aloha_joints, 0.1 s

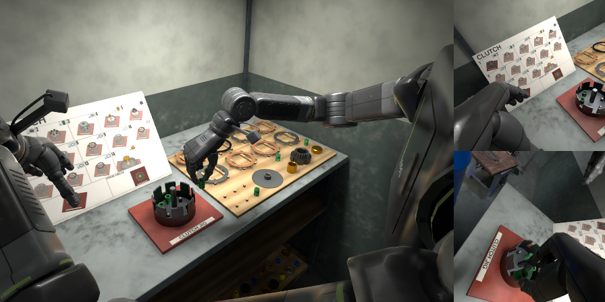R joints 49 41 -54 103 61 -64 -13, 486 -125 889, 11 -7 -99, 50 87 0, 5, tips 15 32 124, 16 58 126, 6 45 63, -10 42 57, -22 42 52. L joints 57 20 -20 75 57 -89 0, 594 147 1014, -17 -30 -94, -87 49 0, 96, tips 15 12 123, 21 -106 124, 4 -106 125, -13 -107 122, -28 -104 102. Torso joints 322. Base. Camera 132 371 1349, 41 -74 -52, -87 -50 2
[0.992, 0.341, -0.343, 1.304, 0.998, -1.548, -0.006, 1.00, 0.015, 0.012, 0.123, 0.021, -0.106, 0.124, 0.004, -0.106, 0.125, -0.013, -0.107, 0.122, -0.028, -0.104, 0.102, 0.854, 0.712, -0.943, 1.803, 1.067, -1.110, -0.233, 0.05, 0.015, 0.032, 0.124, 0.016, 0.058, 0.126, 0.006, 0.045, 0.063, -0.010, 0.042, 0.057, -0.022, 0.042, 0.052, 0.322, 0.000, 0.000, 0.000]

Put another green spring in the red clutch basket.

[0.991, 0.341, -0.342, 1.306, 0.998, -1.549, -0.005, 1.00, 0.015, 0.012, 0.123, 0.021, -0.106, 0.124, 0.004, -0.106, 0.125, -0.013, -0.107, 0.122, -0.028, -0.104, 0.102, 0.925, 0.583, -0.974, 1.647, 1.121, -1.114, -0.374, 0.00, 0.017, 0.044, 0.120, 0.018, 0.045, 0.121, 0.006, 0.045, 0.063, -0.010, 0.043, 0.056, -0.021, 0.042, 0.051, 0.322, 0.000, 0.000, 0.000]
